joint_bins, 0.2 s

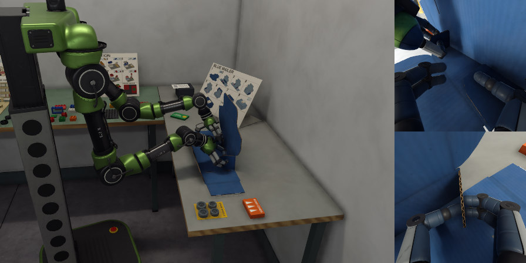R joints -6 0 107 -4 -44 122, 632 -249 833, 57 -54 -62, -70 -72 -2, 0, tips 0 -3 125, 12 12 129, -12 12 130. L joints -18 32 72 13 -78 -85, 668 -117 860, 8 -86 -51, 43 49 -76, 44, tips 0 31 130, 12 -30 131, -12 -30 130. Torso joints 540. Base. Camera -28 -1274 1613, 39 80 -46, 91 -42 4

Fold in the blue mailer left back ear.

128 129 129 128 127 127 0 128 128 128 128 128 128 128 128 128 128 127 138 128 120 130 92 128 129 127 128 128 128 128 128 128 128 128 128 128
